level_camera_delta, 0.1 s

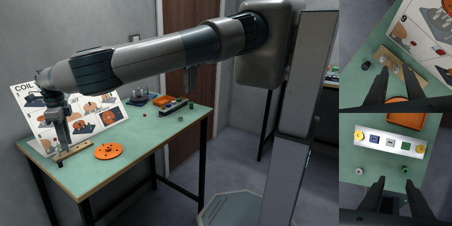R 96 388 1108, 0 100 0, 59 0 81, 48. L -413 465 734, 0 100 0, -16 0 99, 32. Base. Camera 514, -1 43 90, 100 3 0

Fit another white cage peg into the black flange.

R500500500500500500500 L500509499500500500500
